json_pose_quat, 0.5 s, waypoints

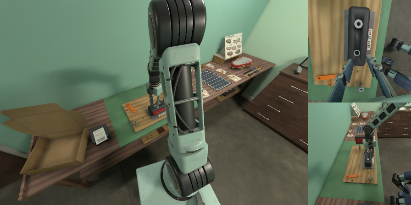R 481 -26 135, 0 -1 -100, -83 -56 0, 43. Base. Camera -4 114 698, 65 -18 -74, -27 -96 0
{"arm": {"position": [0.481, -0.026, 0.135], "rotation": [0.003, 0.883, -0.469, 0.003], "gripper": 0.043}, "base": [0.000, 0.000, 0.000]}

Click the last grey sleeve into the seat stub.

{"arm": {"position": [0.419, 0.138, 0.114], "rotation": [-0.001, 0.884, -0.468, 0.002]}}
